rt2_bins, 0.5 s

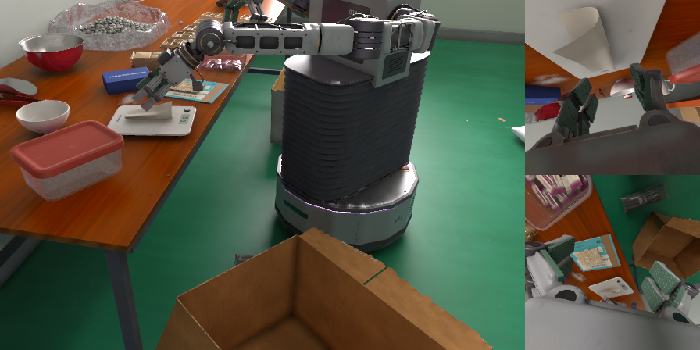R 505 -61 917, 30 0 -95, 0 100 0, 112. L 881 16 829, 62 -44 -65, 58 81 0, 65. Camera 1419 1136 1359, -54 -64 -54, -77 64 1

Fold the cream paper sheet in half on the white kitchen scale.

0 128 128 128 128 128 128 0 120 137 121 128 128 116 254
